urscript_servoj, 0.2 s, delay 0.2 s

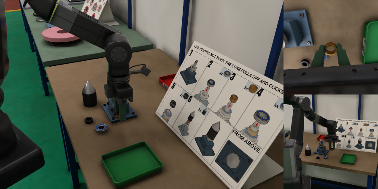R joints 38 28 93 0 59 -15, 368 -322 76, 0 0 -100, -39 -92 0, 26. Torso joints 391. Base. Camera -135 -875 595, 63 58 -51, 68 -74 0
servoj([0.6614, 0.4806, 1.6233, 0.0024, 1.0360, -0.2638])
rq_move(195)
set_torso([0.391])
set_base([0.000, 0.000, 0.0000])

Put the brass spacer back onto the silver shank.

servoj([0.5519, 0.3801, 1.5204, 0.0027, 1.2420, -0.1539])
rq_move(255)
set_base([0.000, 0.000, -0.0006])
